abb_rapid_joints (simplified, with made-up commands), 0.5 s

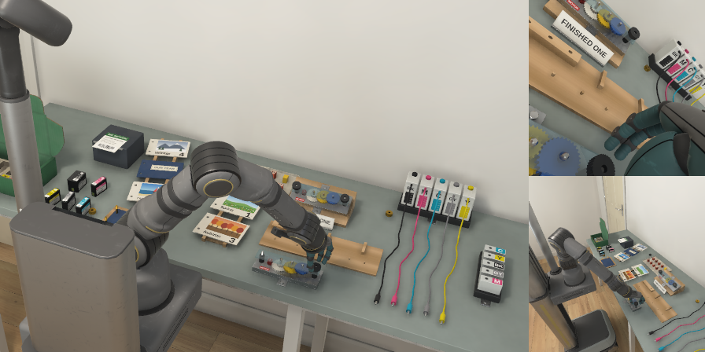R joints 92 32 37 117 36 11 -79, 352 -330 58, 0 0 -100, 94 -33 0, 32, tips 13 17 105, 20 61 105, 5 62 105. Torso joints 535. Base. Camera -894 -551 1166, 79 24 -56, 33 -94 7
MoveAbsJ [91.9,32.3,37.3,116.8,36.1,10.7,-78.6], v10, fine, tool0;
g_MoveTo 32.1;
Set_thumb [12.8,17.1,104.8];
Set_index [20.0,61.4,105.4];
Set_middle [5.3,62.2,105.1];
Set_torso [535.3];
Set_base [0.0,0.0,0.0];

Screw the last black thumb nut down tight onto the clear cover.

MoveAbsJ [90.1,25.6,35.4,116.6,36.0,16.2,-74.2], v60, fine, tool0;
g_MoveTo 31.9;
Set_thumb [13.0,16.4,104.7];
Set_index [19.9,61.8,105.4];
Set_middle [5.6,62.7,105.4];
Set_base [0.0,-0.3,0.0];
